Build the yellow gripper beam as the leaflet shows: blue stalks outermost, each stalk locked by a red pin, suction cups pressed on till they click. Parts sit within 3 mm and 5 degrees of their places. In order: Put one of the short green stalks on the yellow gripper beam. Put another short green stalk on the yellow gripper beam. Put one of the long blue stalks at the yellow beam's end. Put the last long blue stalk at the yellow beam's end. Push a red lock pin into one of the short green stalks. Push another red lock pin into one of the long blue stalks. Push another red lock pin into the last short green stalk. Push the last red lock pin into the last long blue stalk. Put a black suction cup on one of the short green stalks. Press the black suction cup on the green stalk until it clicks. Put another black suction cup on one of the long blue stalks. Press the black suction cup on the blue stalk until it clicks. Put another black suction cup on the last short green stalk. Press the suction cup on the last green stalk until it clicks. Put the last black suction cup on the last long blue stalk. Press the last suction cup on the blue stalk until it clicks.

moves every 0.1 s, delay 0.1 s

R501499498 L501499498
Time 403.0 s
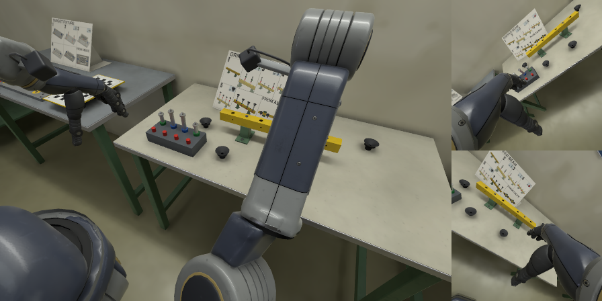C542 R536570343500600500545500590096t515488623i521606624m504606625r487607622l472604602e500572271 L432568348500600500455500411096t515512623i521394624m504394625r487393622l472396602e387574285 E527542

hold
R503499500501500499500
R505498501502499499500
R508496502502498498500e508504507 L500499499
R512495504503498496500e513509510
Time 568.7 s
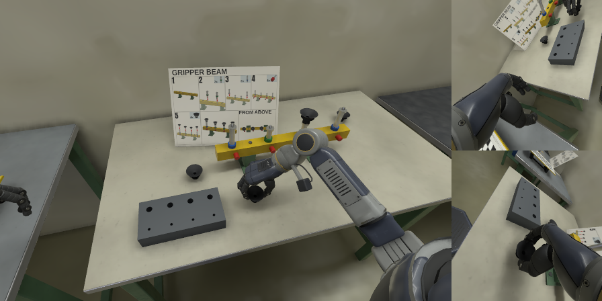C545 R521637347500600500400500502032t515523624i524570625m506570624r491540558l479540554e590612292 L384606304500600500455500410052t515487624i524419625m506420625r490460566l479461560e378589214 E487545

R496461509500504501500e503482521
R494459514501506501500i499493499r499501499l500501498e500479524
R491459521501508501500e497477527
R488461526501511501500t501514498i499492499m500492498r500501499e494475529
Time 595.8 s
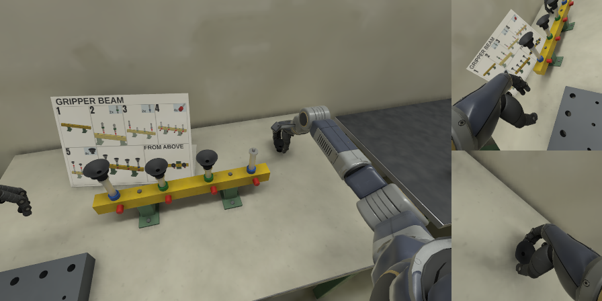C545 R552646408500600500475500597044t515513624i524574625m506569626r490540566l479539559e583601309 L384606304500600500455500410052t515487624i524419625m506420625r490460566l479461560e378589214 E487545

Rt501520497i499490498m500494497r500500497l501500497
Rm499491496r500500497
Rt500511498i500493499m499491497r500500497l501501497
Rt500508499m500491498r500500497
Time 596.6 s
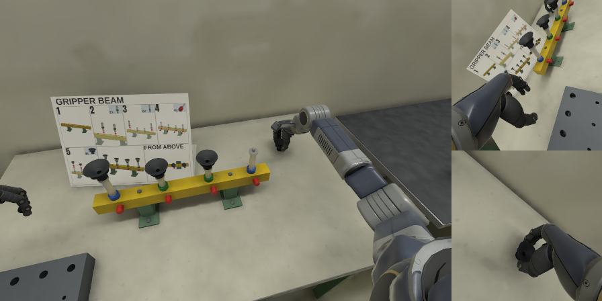C545 R551643407500600500475500597032t515520624i524567625m506567625r490540559l479540553e585600309 L384606304500600500455500410052t515487624i524419625m506420625r490460566l479461560e378589214 E487545

R485468478501500499500
R481467472t500510499m500493498l500501499
R480467469t500512498i499496499r499501499l500501499e509498495
R479467468501500500500t500513497i499495499m500492497e508496497
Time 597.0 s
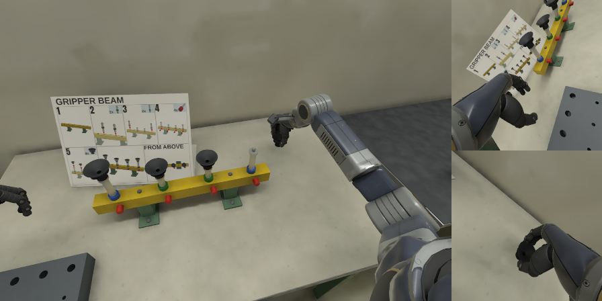C545 R544629398501600502475499597032t515520624i524567625m506567625r491541557l479541552e588600306 L384606304500600500455500410052t515487624i524419625m506420625r490460566l479461560e378589214 E487545

R478466468501500499500t501514497m499491497r499501499
R478466467t501515497i499492499m499489496r500502499
R478467467500500499500
R478467468
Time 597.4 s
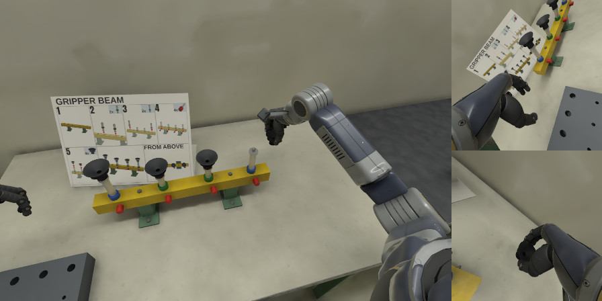C545 R535615384502600503476497597029t515522624i523566625m506566625r490543556l478542551e590598306 L384606304500600500455500410052t515487624i524419625m506420625r490460566l479461560e378588214 E487545

R478466468501500500500e498486511
R478466468e496483514
R478467468500499499500e493481517
R478468468500499499500
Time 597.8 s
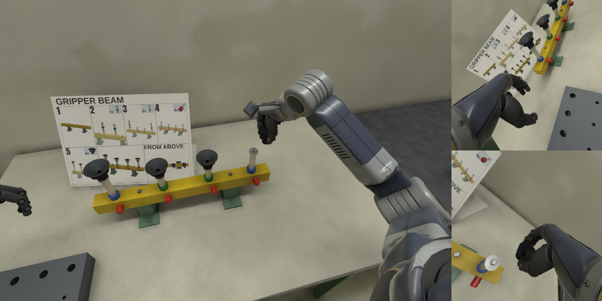C545 R526600370503600505476495597028t515521624i523565625m506565625r490543556l478542551e589592312 L384606304500600500455500410052t515487624i524419625m506420625r490460566l479461560e378588214 E487545

R480473470501500500500
R485487478t500517497m500490497
R491501486
R496504493t500514498i500495499m500491498
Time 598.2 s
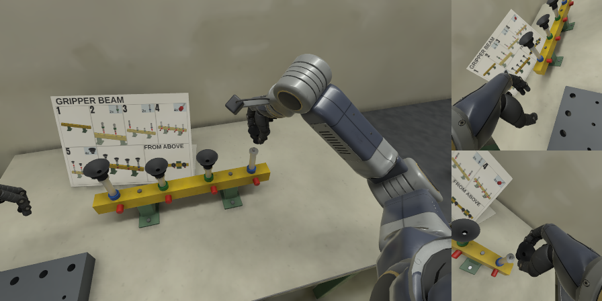C545 R519591360503600507476494597028t515521624i523565625m506565625r490543556l478542551e585588316 L384606304500600500455500410052t515487624i524419625m506420625r490460566l479461560e378588214 E487545

Rt500512498i500496499m500492497
hold
Rt501513498
R501500499500500499500
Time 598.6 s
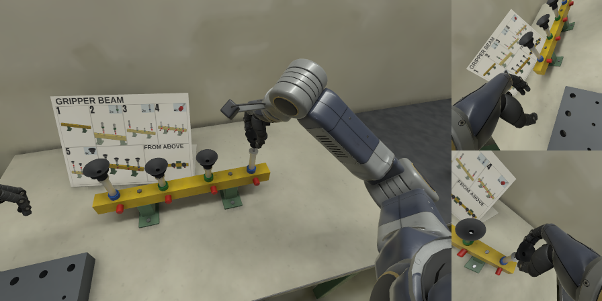C545 R517592358503600506475495597032t514520624i524566625m506567626r490543556l478542551e585588316 L384606304500600500455500410052t515487624i524419625m506420625r490460566l479461560e378588214 E487545

R500502499
R499504499501500498500
R499504499501500498500
R499504499501500498500
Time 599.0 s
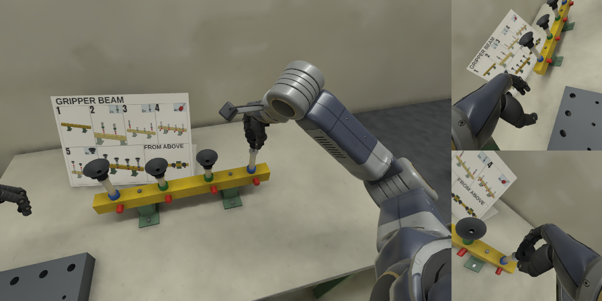C545 R517594358506600507475494597033t515519624i525567625m507567626r490543556l478542551e584588316 L384606304500600500455500410052t515487624i524419625m506420625r490460566l479461560e378588214 E487545

R501505500
R502504501
R503504501
R502505500
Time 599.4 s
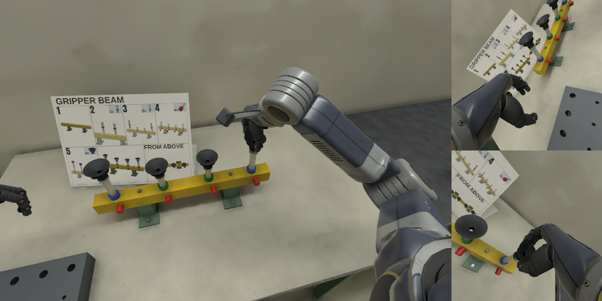C545 R517596359507599508475494597033t515519624i525567625m507567626r490543556l478542551e584590315 L384606304500600500455500410052t515487624i524419625m506420625r490460566l479461560e378588214 E487545

R501505499
R500504498
hold
R501501499
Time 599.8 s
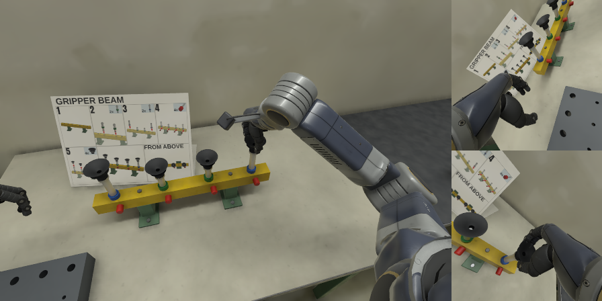C545 R517598359507599508475494597033t515519624i525567625m506567626r490543556l478542551e585591315 L384606304500600500455500410052t515487624i524419625m506420625r490460566l479461560e378588214 E487545

Rt501516497i498493499
Rt501518496i498492498m499489496
Rt501514498i499494499m500491498
R501501499t500505499i500498499m500497499
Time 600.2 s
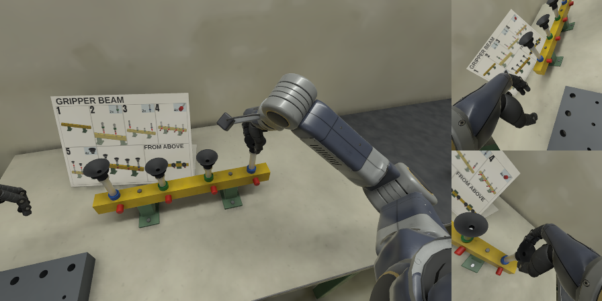C545 R517598359507599508475494597033t515519624i524567625m506567626r490543556l478542551e585591315 L384606304500600500455500410052t515487624i524419625m506420625r490460566l479461560e378588214 E487545

Rt500499500i500501500m500501500
Rt500498500i500502500m500502500
Rt500497500i500503500m500503500
Rt500496500i500504500m500504500
Rt500489500i500514500m500517499r500498504l500498504
